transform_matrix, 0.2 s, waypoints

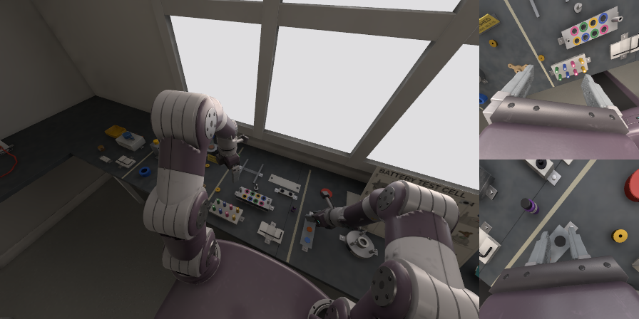R 442 -139 38, 29 34 -90, 76 -65 -1, 36. L 392 259 222, -1 0 -100, -54 -84 0, 94. Base. Camera 13 33 794, 60 28 -75, 42 -91 0
right matrix: 0.586 0.759 0.285 0.442 0.679 -0.652 0.339 -0.139 0.443 -0.005 -0.896 0.038; gripper: 0.036
left matrix: 0.839 -0.544 -0.007 0.392 -0.544 -0.839 0.001 0.259 -0.007 0.003 -1.000 0.222; gripper: 0.094
base: 0.000 0.000 0.000

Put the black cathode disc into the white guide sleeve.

right matrix: 0.587 0.758 0.286 0.442 0.678 -0.653 0.338 -0.139 0.443 -0.005 -0.896 0.029
